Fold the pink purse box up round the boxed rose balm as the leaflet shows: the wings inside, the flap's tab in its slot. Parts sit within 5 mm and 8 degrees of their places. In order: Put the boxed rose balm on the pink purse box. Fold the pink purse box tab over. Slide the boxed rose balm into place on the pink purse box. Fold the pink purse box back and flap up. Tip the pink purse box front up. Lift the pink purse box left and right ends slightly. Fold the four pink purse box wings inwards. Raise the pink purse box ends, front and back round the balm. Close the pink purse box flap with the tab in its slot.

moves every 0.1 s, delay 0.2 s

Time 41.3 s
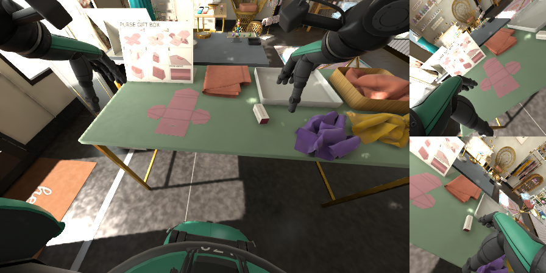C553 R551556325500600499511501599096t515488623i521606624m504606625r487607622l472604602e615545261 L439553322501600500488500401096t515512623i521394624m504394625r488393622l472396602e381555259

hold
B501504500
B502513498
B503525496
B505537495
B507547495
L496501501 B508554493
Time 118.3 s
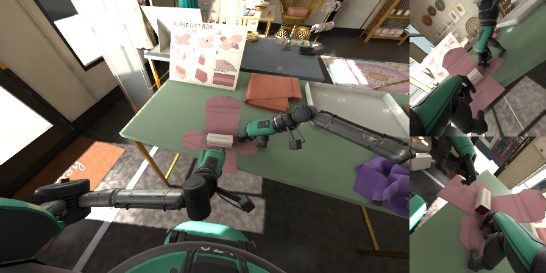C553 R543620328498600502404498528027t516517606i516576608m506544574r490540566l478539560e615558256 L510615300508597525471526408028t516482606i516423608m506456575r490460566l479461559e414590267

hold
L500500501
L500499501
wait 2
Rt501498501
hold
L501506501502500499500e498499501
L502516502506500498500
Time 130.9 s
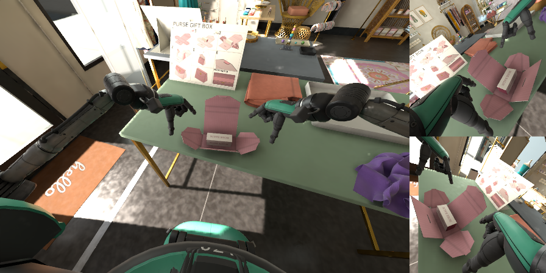C553 R546593327480598501458491590071t515488623i515605624m506544574r490540566l478539560e624546243 L479593333520598497439510421072t515512623i516394624m506456575r490460566l479461559e392571264

R497509500495519501500 L503509500496481501500
R497510500496519501500 L503510499496482501500
R496512500497517498500 L504512499497483502500
R495516501497516496500 L505516499498484504500
R493524501498514493500 L506524500500486508500
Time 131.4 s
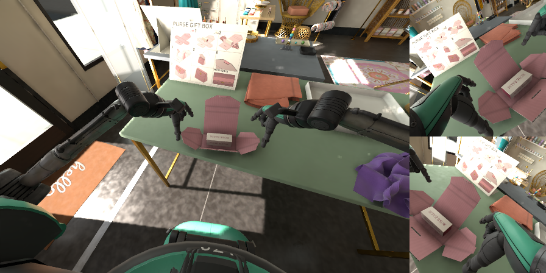C553 R544597327480598500492499600071t515488623i515605624m506544574r490540566l478539560e622550246 L480598333520598496469503405072t515512623i516394624m506456575r490460566l479461559e396576265

R492530501499511490500 L507530500501489510500
R495521501500506493500e489510515 L506520500502494507500
R498508500 L502507500
R500500500500500499500
L500499499
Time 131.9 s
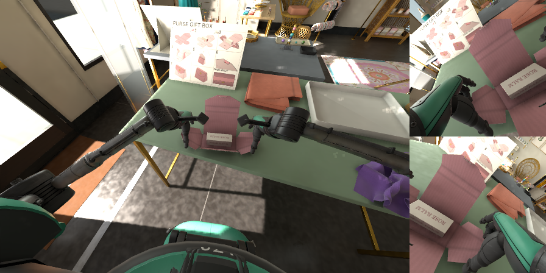C553 R542608327491600501511500599071t515488623i515605624m506544574r490540566l478539560e615557255 L483609333509600499488500401072t515512623i516394624m506456575r490460566l479461559e404583267

hold
hold
hold
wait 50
R501506499501500500500 L500506501
R501512498 L500513501
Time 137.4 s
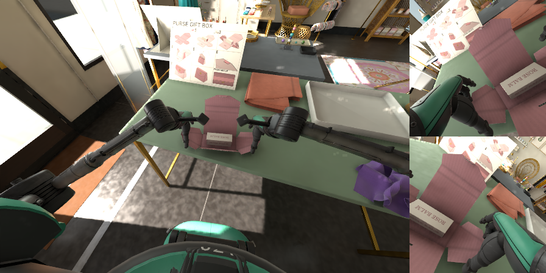C553 R542608327491600500510501599071t515488623i515605624m506544574r490540566l478539560e615556255 L483609333509600500488501401072t515512623i516394624m506456575r490460566l479461559e404583267

R501516498501500500500 L500516501
R501514499 L500514501
R501509499501500500500 L500508501
L500503500
R500500500
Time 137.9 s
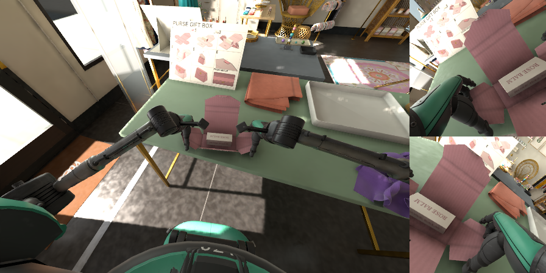C553 R542613327492600502510499599071t515488623i515605624m506544574r490540566l478539560e615559254 L483614333509600499488500401072t515512623i516394624m506456575r490460566l479461559e404584265

hold
hold
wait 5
Rt500510501i500495501 Lt500492502i499511502
Ri500490501
Rt500504501i500493501 Li500509501
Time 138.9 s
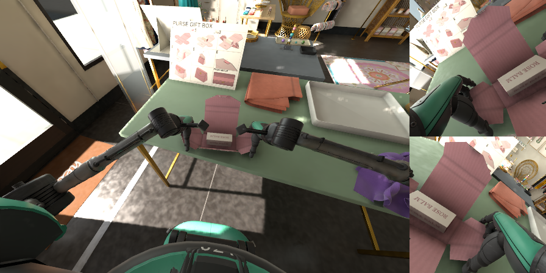C553 R542615327491600502510499599071t515488623i515605624m506544574r490540566l478539560e615559254 L483616334509600500488501401072t515512623i516394624m506456575r490460566l479461559e404584265

Rt500503501i500499500m500500499r500500499l501500499 Lt501496501i501504501m500500499r500500499
Ri500502500m500500498r500501498l501500498 Lt501496502m500500497r500500498l500499498
Rt501504501m500500497
Rt501502501i500499501r500500498l500501498 Lm500500497r500500498
Rm500500498
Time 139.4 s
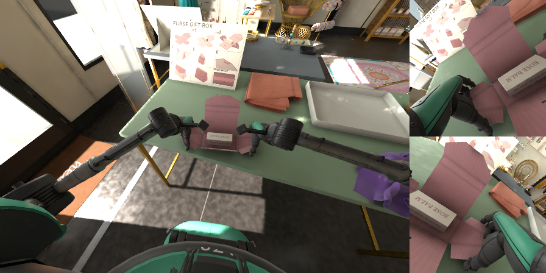C553 R542615327491600502510499599063t514494624i515601625m506544573r490541564l479539558e615559254 L483616334509600500488501401066t515509624i515400625m506456573r490460565l478461558e404584265

R500498500500500501500r500500499 L500498500500501499500
R500496500500500504500 L500496500500501496500
R499494500501500506500 L501494500499500494500t499497501l501500499
R499494500501500507500 L501494499499500493500
R499495500501500506500 L501495500499500495500
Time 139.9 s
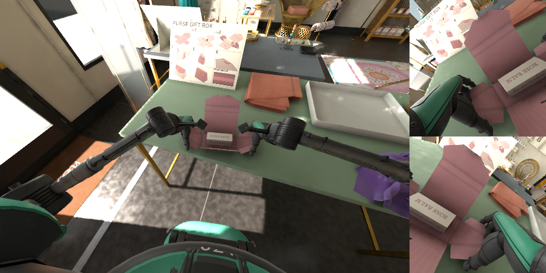C553 R542614327489599502510499599064t515494624i515602625m506544570r490541563l479540557e616558253 L483615334512599500487501401066t516509624i515400625m506456571r491460563l478460557e403584264

R500497500 L500497500
L500498500500500499500
hold
hold
Rt500506501i500493502 Lt499493502i500507502r499499499
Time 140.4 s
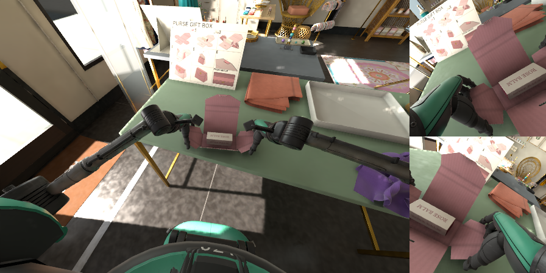C553 R541612327481598503510498599063t515494625i515602625m506544570r490541563l479540557e617558251 L483613334519598498488501401065t515509624i515401625m506456571r491460563l479460557e402583263

Rt500512502i500487503m500500498r500501498l500500498 L500500500t499487503i500513503m500500498r499499498l500500498
Rt500517502i500483503m500500497r500500497 Lt499482503i500518503m500500497r500500497
Rm500500497l500501498 Lm500500497r500500497l500500498
Rm500500497r499500497l500501498 Li501517502m500500497r500499497l500499498
Rm500500497l500501498 Lt501486502m500500497r500499497l500499498
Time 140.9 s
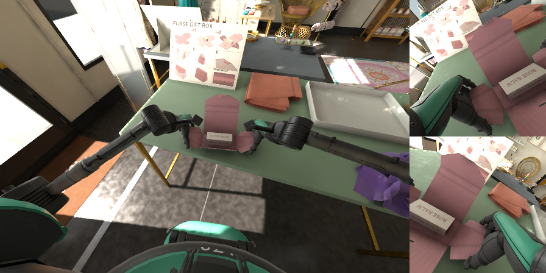C553 R541612327482598504511498599059t515496625i514598626m506544568r490541561l479540555e618558251 L483613334519598498488501401062t514506625i515402626m507456568r490459561l479460555e402583263

Rm500500497r500501497l500501498 Lt501492501i501507500m500500497l500499498
Lt501493500i501505500m500500497r500499498l500499498
Rm500501498r500501498l500500498 Lm500499498
Rt500510500i501489502r500501499 Li500504500
Ri501492501m500501499 Lt501497499i500505499r500499499
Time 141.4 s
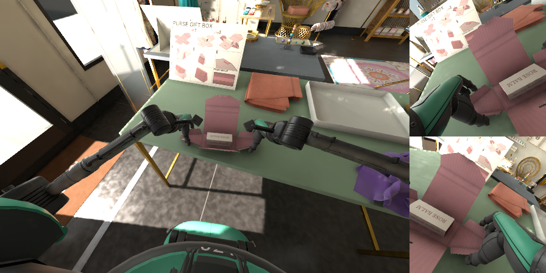C553 R541612327482598504511498599047t515506626i514591627m506544564r490542557l478542552e617558251 L483613334519598498488501401040t514491627i516417627m507456564r490458557l478459552e402583263

Ri501493500r500501499
Ri501494500 Lt501495499i500505499
Rt499506500i501495500 Lt501488497i500511497
Rt499507499i501495499 Lt501491498i500508498
Lt500492499i500507499
